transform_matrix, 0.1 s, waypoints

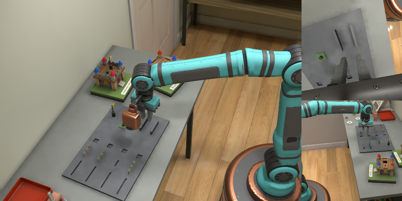R 674 21 117, 0 0 -100, -93 37 0, 22. Camera 491 995 1214, 11 -69 -71, -99 -12 -4
matrix: -0.374 -0.927 -0.003 0.674 -0.927 0.374 0.000 0.021 0.002 0.003 -1.000 0.117; gripper: 0.022

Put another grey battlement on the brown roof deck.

matrix: -0.397 -0.918 -0.002 0.700 -0.918 0.397 0.007 0.135 -0.006 0.004 -1.000 0.087
